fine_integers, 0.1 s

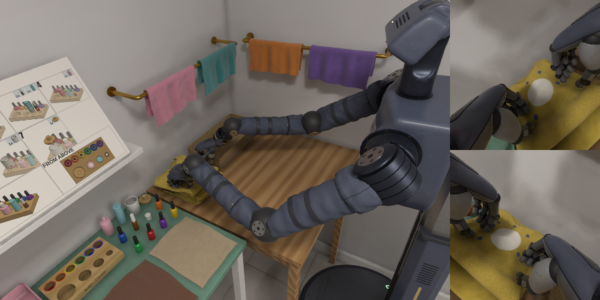R 715 -11 64, 9 15 -98, 98 16 11, 18, tips 15 32 123, 21 64 126, 4 65 125, -13 65 121, -27 67 109. L 719 115 64, 8 -16 -98, -97 22 -11, 18, tips 15 -32 124, 21 -65 125, 4 -65 126, -13 -65 121, -28 -67 109. Base. Camera 95 819 858, 43 -70 -58, -88 -47 -8
71484,-1127,6356,-20012,-23655,-2684,1764,1493,3179,12329,2084,6396,12574,404,6491,12541,-1253,6531,12123,-2735,6674,10945,71879,11507,6356,19188,-24229,2705,1764,1501,-3224,12372,2061,-6454,12533,384,-6521,12558,-1286,-6533,12133,-2794,-6698,10926,0,0,0

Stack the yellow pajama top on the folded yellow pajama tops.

71336,-1131,5888,-19995,-23620,-2605,2603,1493,2279,12529,2086,6367,12537,404,6446,12525,-1255,6525,12126,-2718,6728,10942,71640,11576,5729,19169,-24182,2581,2791,1501,-2124,12572,2059,-6454,12533,484,-6421,12458,-1289,-6524,12129,-2780,-6669,10921,-8,0,5
